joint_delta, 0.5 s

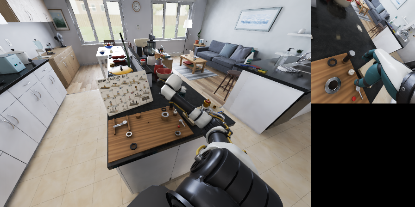R joints 15 56 103 20 -106 75, 408 -579 168, 0 -1 -100, 24 -97 1, 75, tips 15 2 124, 24 92 125, 6 91 125, -10 41 66, -21 39 60. Torso joints 419. Base. Head -42 38. Camera 57 -64 624, 58 -52 -63, -67 -74 0

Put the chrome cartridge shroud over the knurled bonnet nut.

R421397555435615386499t500501500i500501500m500500500l500500499 B500500500
